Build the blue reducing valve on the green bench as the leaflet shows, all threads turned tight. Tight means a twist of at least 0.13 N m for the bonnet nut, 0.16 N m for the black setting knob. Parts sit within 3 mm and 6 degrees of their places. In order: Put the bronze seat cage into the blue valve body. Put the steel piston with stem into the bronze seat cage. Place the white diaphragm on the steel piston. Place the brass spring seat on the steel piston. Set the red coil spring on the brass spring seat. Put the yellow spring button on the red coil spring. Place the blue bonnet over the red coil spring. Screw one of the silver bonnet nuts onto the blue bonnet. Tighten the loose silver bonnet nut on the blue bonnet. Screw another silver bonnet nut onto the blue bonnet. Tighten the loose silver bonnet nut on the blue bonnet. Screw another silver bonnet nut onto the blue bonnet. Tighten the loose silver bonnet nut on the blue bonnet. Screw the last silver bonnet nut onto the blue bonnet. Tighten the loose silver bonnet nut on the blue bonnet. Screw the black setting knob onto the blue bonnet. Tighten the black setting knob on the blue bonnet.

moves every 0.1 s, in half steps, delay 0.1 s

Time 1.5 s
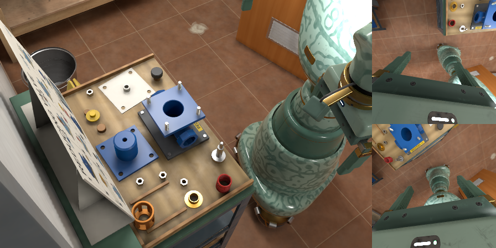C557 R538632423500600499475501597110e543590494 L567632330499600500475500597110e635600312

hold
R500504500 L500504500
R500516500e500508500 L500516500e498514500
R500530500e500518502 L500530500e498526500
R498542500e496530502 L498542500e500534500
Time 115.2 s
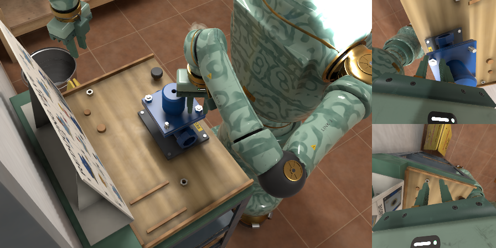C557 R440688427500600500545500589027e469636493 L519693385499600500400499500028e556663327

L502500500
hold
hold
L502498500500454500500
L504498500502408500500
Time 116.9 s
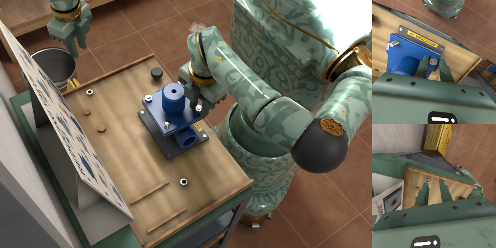C557 R440688427500600500545500589027e469636493 L520693385499600500583501444028e565629328

L500498502502392500500
L502498500500392500500
L502498500500392500500
L502498502500392500500
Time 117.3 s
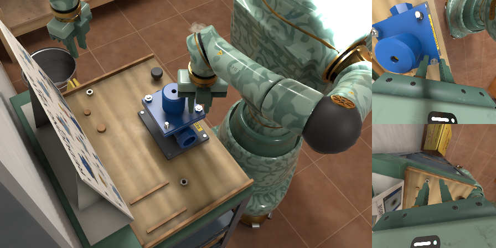C557 R440688427500600500545500589027e469636493 L520693385499600500597501523028e567619332

L502498502500390500500
L502498500502390500500
L502498500502392500500
L502500500500392500500e505474524
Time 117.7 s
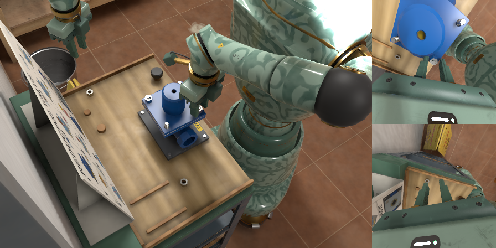C557 R440688427500600500545500589027e469636493 L520693385499600500538500592028e570610339

L500500502500392500500e502490510
L500498502500392500500e500498502
L500498500500392500500e500504494
L502500500500400502473e500506494
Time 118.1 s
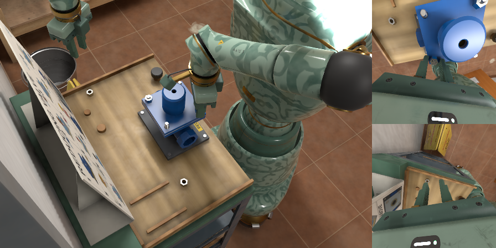C557 R440688427500600500545500589027e469637493 L519693385499600500467500594028e570609341

L502500500500438502500
L502498500502478500500
hold
L502498498500508500500
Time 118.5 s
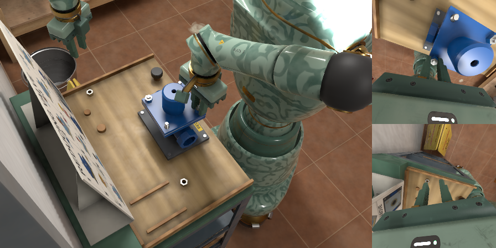C557 R440688427500600500545500589027e469637493 L520693385499600500434499575017e570609340

L502498500498548500500
L502498498498592500500
L500498498500610500500
L500500498498612500500
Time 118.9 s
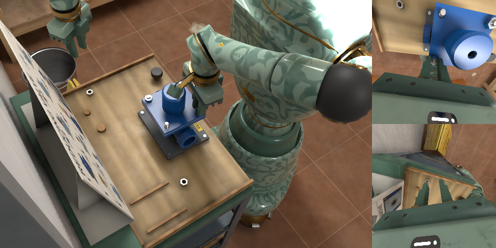C557 R440688427500600500545500589027e469637493 L520693385499600500475500597017e568616335

L500500500498612500500
L500500500500612500500
L500500500500612500500
L500500500498614500500
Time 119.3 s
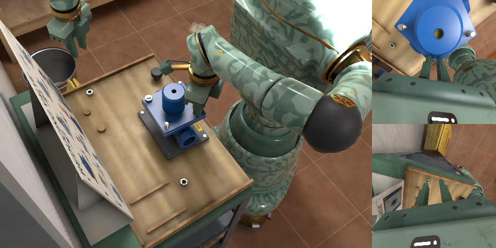C557 R440688427500600500545500589027e469637493 L520693385499600500557500582017e565627329

L500500500498614500500
L500500500500612500500
L500500500500612500500
L502500500498612500500
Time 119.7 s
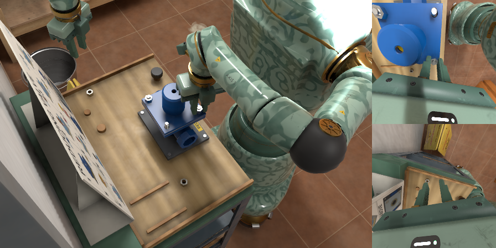C557 R440688427500600500545500589027e469637493 L520693385499600500599501510017e563638326

L502500500498614500500
L502500500500612500500
L502500500500612500500e488556498
L502500500498612500500
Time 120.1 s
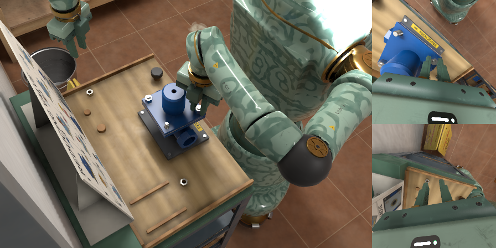C557 R440688427500600500545500589027e469637493 L519693385499600500572501431017e560649325

L502500500500612500500
L502500500500612500500
L502500500498612500500
L502500498498612500500e496522504
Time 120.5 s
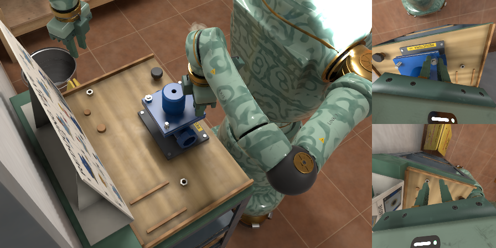C557 R440688427500600500545500589027e469637493 L519693385499600500483500401017e558658326

L502500498498612500500e500504500
L502500498498612500500e500498500
L502500498498610498500e500498500
L502500498498612498500
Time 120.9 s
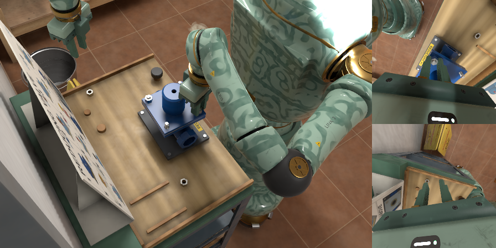C557 R440688427500600500545500589027e469636493 L519693386499600501420499440017e558660326

L502500496498612500500
L502502496498604500511
L500500498498564500500
L502500500500522500500
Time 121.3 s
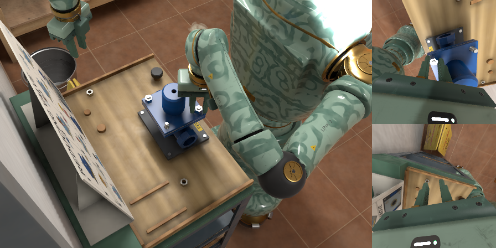C557 R440688427500600500545500589027e469636493 L520693385499600500401499513028e556666328

L502500502
hold
hold
hold
L502498502500454500500
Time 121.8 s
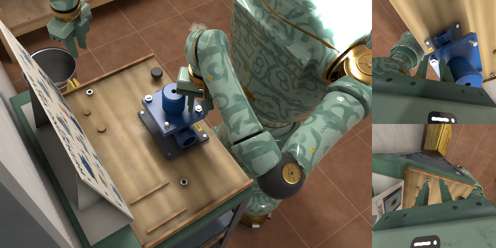C557 R440688427500600500545500589027e469636493 L520693385499600500402499518028e556666328

L502498502500406500500
L500498500500390500500
L500498500502390502500
L502498500502390502500
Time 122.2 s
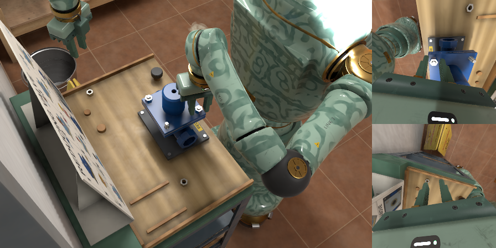C557 R440688427500600500545500589027e469636493 L519693385499600500417499444028e558656326

L502498500502390500500e510460494
L502498500502390500500
L502498500500390500500
L502498500500390502500
